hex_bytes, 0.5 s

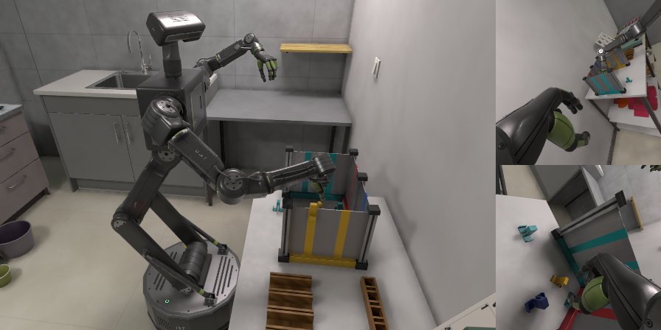R 268 690 969, 34 94 6, -17 0 98, 21, tips 15 22 124, 15 72 126, 7 43 74, -10 40 66, -22 39 59. L 96 406 1540, 19 94 -29, -52 35 78, 44, tips 15 -17 124, 23 -76 125, 6 -76 125, -10 -40 66, -21 -39 60. Base. Camera 793, 0 50 87, 100 0 0

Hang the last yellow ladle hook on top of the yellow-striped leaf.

8058ED9877E680D7A0C758008008008008008008008008008008008008008008008028007FF800800800887800800800800800800800800800800800800800800800800800800
